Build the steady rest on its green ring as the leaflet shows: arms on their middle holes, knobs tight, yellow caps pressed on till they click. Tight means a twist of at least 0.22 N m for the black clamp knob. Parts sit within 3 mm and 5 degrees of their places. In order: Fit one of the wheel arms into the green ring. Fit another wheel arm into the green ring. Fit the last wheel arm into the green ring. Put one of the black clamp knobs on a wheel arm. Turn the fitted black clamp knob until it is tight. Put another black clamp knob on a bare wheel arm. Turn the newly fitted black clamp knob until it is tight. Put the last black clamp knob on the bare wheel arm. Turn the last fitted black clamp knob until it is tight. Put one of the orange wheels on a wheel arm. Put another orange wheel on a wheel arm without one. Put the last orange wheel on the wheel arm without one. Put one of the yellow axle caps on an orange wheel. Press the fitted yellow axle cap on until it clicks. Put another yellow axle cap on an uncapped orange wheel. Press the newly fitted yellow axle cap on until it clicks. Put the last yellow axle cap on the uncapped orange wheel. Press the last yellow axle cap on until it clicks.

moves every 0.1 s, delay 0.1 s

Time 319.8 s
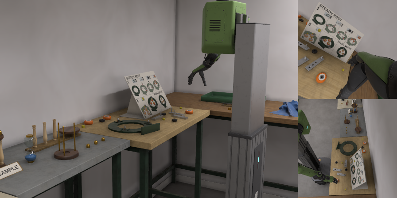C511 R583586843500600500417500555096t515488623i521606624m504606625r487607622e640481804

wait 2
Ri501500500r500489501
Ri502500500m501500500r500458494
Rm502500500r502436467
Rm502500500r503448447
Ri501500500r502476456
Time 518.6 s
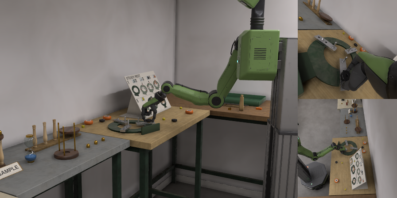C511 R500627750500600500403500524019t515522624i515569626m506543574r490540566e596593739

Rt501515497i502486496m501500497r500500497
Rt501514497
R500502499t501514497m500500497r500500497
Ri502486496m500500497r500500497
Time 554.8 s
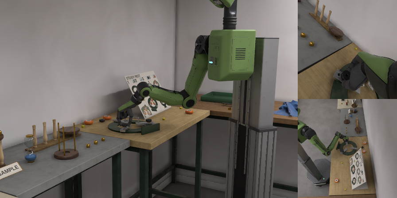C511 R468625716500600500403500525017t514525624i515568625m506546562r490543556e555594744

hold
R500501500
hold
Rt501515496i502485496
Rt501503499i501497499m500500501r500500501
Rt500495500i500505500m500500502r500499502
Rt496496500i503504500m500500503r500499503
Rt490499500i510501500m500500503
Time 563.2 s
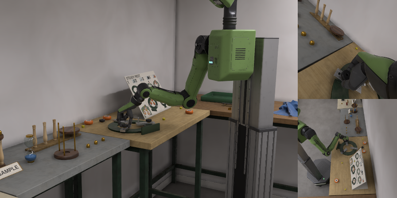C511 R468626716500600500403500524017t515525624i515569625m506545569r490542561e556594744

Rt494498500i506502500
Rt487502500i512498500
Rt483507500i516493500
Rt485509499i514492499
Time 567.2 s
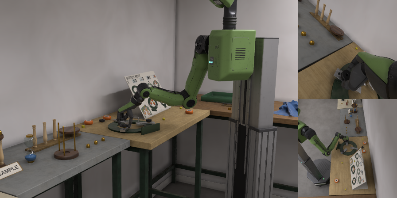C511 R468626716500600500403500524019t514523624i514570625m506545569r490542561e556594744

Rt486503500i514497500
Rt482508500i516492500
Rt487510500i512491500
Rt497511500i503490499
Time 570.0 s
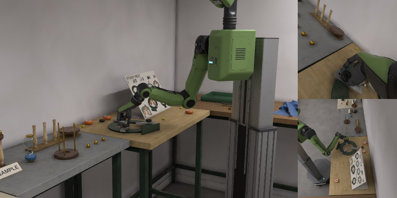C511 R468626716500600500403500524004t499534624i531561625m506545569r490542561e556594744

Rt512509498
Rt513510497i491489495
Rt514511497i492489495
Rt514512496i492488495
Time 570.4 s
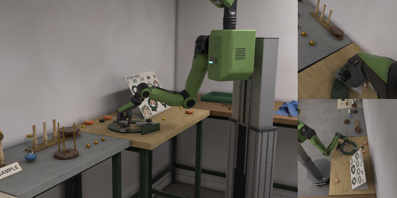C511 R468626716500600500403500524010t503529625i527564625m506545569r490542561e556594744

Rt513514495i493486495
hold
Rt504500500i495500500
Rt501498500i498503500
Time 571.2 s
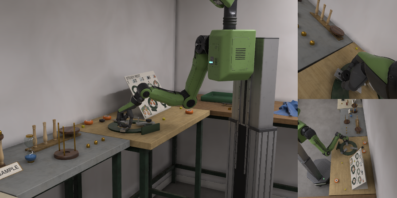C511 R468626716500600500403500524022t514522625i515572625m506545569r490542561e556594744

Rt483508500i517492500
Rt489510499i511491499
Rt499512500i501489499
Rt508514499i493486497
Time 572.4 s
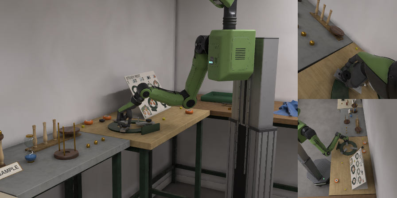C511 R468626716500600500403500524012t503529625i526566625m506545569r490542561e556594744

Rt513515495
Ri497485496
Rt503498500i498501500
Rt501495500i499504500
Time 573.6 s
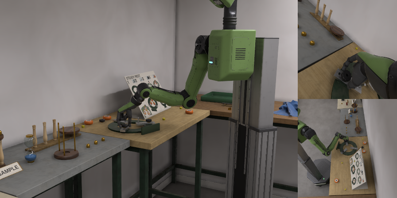C511 R468626716500600500403500524011t494529624i533564624m506545569r490542561e556594744

Rt514509500i492488497
hold
Rt514508499i493489496
Rt513509498i492489495
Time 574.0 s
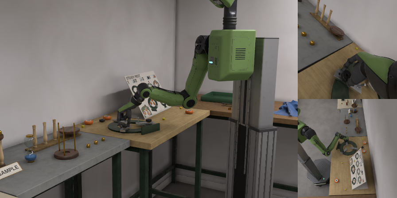C511 R468626716500600500403500524007t499532625i530562625m506545569r490542561e556594744

Rt514510497i491489495
Rt514512496i491488495
Rt514513496i493487495
Rt513515495i494486495
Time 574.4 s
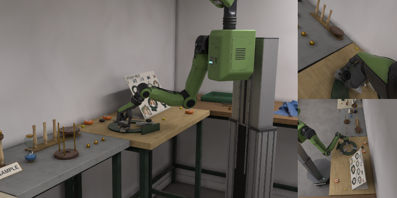C511 R468626716500600500403500524013t505527625i523566625m506545569r490542561e556594744

Rt511516495
Rt504499500i496501500
Rt501497500i498503500
Rt500495500i499505500
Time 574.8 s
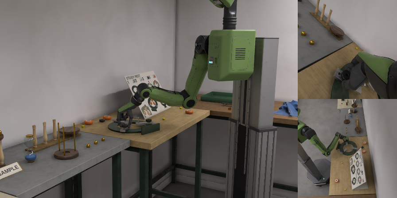C511 R468626716500600500403500524017t514525625i515568625m506545569r490542561e556594744

Rt497497500i503503500
Rt490500500i510500500
Rt484505500i516495500
Rt483509500i516491500
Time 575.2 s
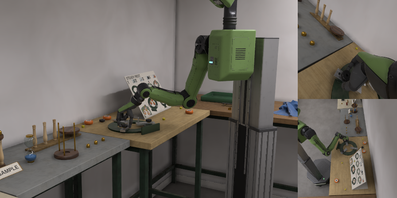C511 R468626716500600500403500524023t510521625i518573625m506545569r490542561e556594744

Rt491510499i509491499
Rt502512499i500489498
Rt510515499i493486496
Rt512514499i491485496
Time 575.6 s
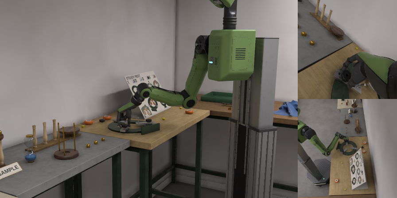C511 R468626716500600500403500524008t496531624i533563624m506545569r490542561e556594744

R500500500t512508500i492489497
Rt513508499
Rt513509499i492489496
Rt513510497i492489495
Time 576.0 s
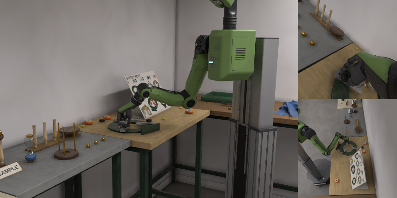C511 R468626716500600500403500524007t500532625i529563625m506545569r490542561e556594744

Rt514511497i492489495
Rt514513496i492488495
Rt513514495
Rt512515495i495486495
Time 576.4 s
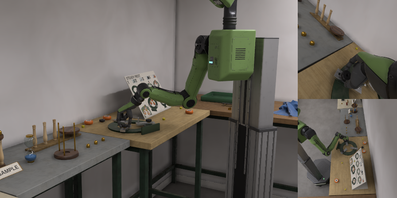C511 R468626716500600500403500524014t507527625i522567625m506545569r490542561e556594744

hold
Rt502498500i497502500
Rt500496500i499505500
Rt497496500i501505500
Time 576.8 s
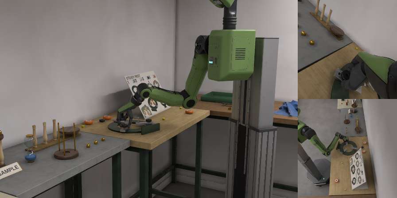C511 R468626716500600500403500524017t515524624i515568625m506545569r490542561e556594744

Rt492498500i507502500
Rt485503500i513497500
Rt483508500i517492500
Rt487510500i512491500
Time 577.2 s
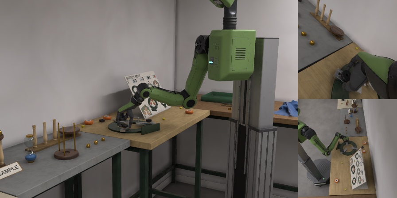C511 R468626716500600500403500524022t507521625i522572625m506545569r490542561e556594744

Rt498511499i504490499
Rt507514499i495487497
Rt512515499i491485496
Rt513509500i492488497
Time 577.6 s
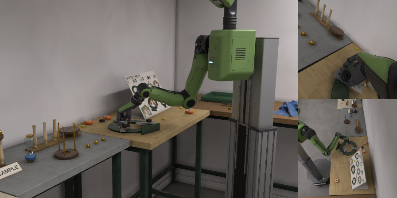C511 R468626716500600500403500524005t497533624i532562624m506545569r490542561e556594744

Rt513508500
Rt513508499i493489496
Rt513509498i492489495
Rt514510497i491489495
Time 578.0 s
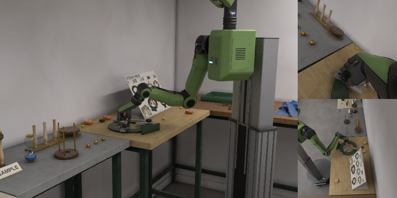C511 R468626716500600500403500524008t500531625i530563625m506545569r490542561e556594744

Rt515512496i492488495
Rt514513496i493487495
R501500500t513515495i495486495
hold
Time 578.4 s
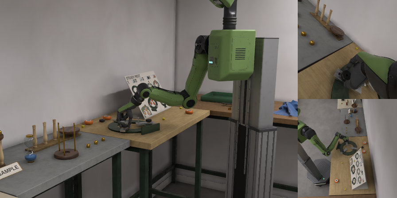C511 R468626716500600500403500524015t508526625i520567625m506545569r490542561e556594744

Rt503499500i497501500
Rt501496500i498504500
Rt500495500i499504500
Rt496497500i504503500
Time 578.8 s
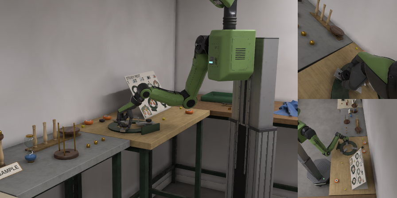C511 R468626716500600500403500524019t514524625i515570625m506545569r490542561e556594744

Rt488501500i511499500
Rt483506500i516494500
Rt484509499i515491499
Rt492510499i507490499
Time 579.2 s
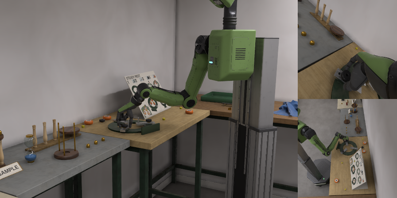C511 R468626716500600500403500524021t503522625i525571625m506545569r490542561e556594744

Rt503513499i498488498
Rt511515500i492486497
Rt514510500i492488497
Rt513508500
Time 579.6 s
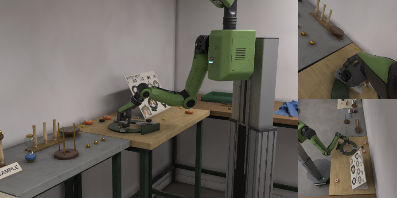C511 R468626716500600500403500524005t497533624i532561625m506545569r490542561e556594744

Ri493489496
Rt513509498i492489495
Rt514510497i491489495
Rt514511497i491488495
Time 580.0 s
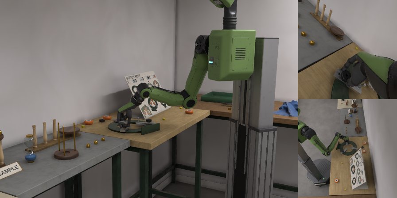C511 R468626716500600500403500524008t501531625i529564625m506545569r490542561e556594744

Rt514512496i492487495
Rt513514496i494486495
Rt512515495i496485495
Rt504499500i496500500
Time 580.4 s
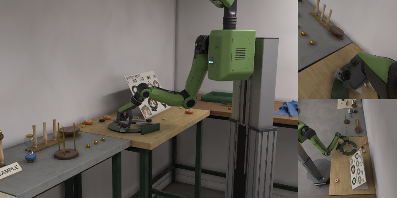C511 R468626716500600500403500524015t510526625i518568625m506545569r490542561e556594744

Rt502497500i498502500
Rt501495500i500504500
Rt498497499i502503499
Rt492499500i509501500
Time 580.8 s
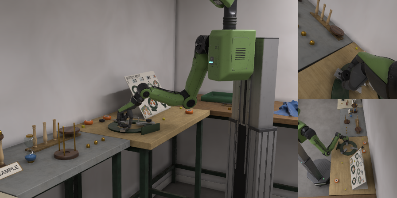C511 R468626716500600500403500524020t514523625i515571625m506545569r490542561e556594744

Rt485504500i515496500
Rt483508500i517492500
Rt488510500i510491500
Rt499512500i501489499
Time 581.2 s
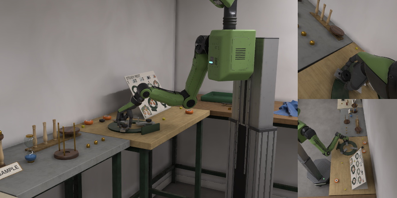C511 R468626716500600500403500524020t503523625i526570625m506545569r490542561e556594744

Rt509515499i494486497
Rt512515498i491485495
Rt513509499i492488496
Rt513508499i492489496
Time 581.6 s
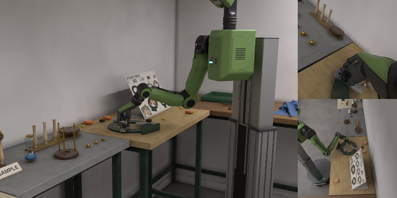C511 R468626716500600500403500524004t498534624i532561625m506545569r490542561e556594744

Rt513508499i492489496
Rt514509498i492489495
Rt514511497i492488495
Rt514512496i492487495
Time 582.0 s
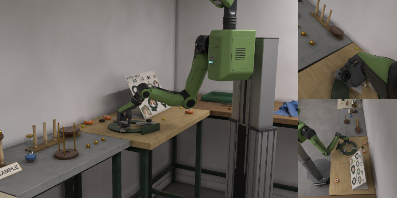C511 R468626716500600500403500524010t502530625i527565625m506545569r490542561e556594744

Rt514514496i493487495
Ri495486495
Rt510516495
Rt503498499i498501500
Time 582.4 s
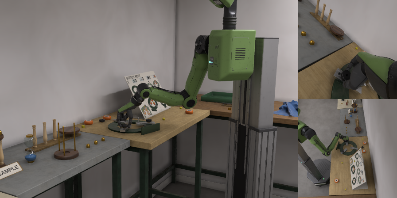C511 R468626716500600500403500524016t511526625i517568625m506545569r490542561e556594744

Rt501495499i498504500
Rt500495500i500504500
R500500499t494498500i505502500
Rt487502500i512498500
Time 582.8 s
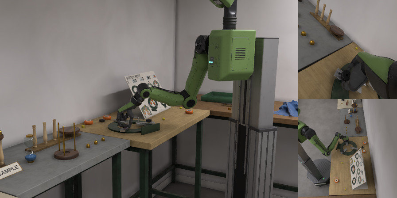C511 R468626716500600500403500524021t514522624i515572625m506545569r490542561e556594744

Rt482507500i516493500
Rt485509500i514492500
Rt495511500i506491499
Rt506514500i497488498
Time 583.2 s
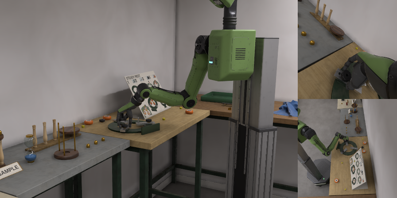C511 R468626716500600500403500524015t496526625i531567625m506545569r490542561e556594744

Rt512516499i491485496
Rt514509500i492488497
hold
Rt513508499i493489496
